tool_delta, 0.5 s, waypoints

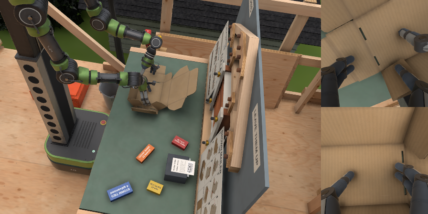R 19 1432 1145, 35 93 -7, -10 -4 -99, 92, tips 0 -55 145, 12 54 147, -12 54 146. L 5 1415 1297, -1 100 -7, -64 -6 -76, 92, tips 0 56 145, 12 -53 147, -12 -54 146. Base. Camera 1472, 5 80 60, 100 -6 0

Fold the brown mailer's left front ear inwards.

R496501510500499500500t500500500i500500500m500497501 L527462411512535514501t500500501i500500500m500499501 B500500500
